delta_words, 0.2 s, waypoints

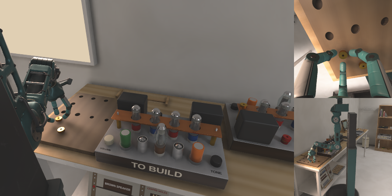R -359 451 583, 0 100 0, 52 0 -86, 37, tips 0 -27 152, 24 14 152, -23 13 153. Base. Camera 497, 1 52 85, 100 -2 0

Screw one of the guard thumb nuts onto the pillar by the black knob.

R down 11 tipaway 0 close 10t500505500i496498500m505497500 B500500500
